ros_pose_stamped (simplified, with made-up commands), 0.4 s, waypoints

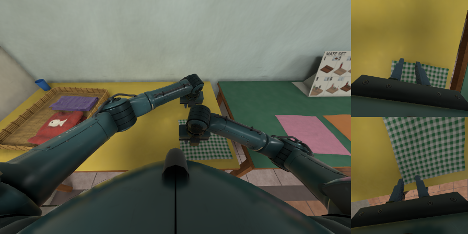R 364 -68 114, 16 0 -99, 0 -100 0, 31. L 587 -78 113, 35 -2 -94, -1 -100 2, 30. Base. Head 0 50. Camera 106 0 587, 64 0 -76, 0 -100 0
right_pose: {position: {x: 0.3640, y: -0.0684, z: 0.1141}, orientation: {x: -0.997, y: 0.000, z: -0.082, w: 0.000}}
right_gripper: {position: 0.0307}
left_pose: {position: {x: 0.5867, y: -0.0783, z: 0.1135}, orientation: {x: 0.984, y: -0.003, z: 0.178, w: 0.009}}
left_gripper: {position: 0.0303}
base: {forward: 0.0000, left: 0.0000, turn_left: 0.000}
head: {pan: 0.000, tilt: 0.871}

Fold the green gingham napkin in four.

right_pose: {position: {x: 0.3641, y: -0.0684, z: 0.1140}, orientation: {x: -0.997, y: 0.000, z: -0.081, w: 0.000}}
left_pose: {position: {x: 0.5869, y: -0.0784, z: 0.1133}, orientation: {x: 0.984, y: -0.003, z: 0.178, w: 0.009}}
base: {forward: -0.0069, left: -0.0596, turn_left: 0.005}
head: {pan: 0.000, tilt: 0.869}
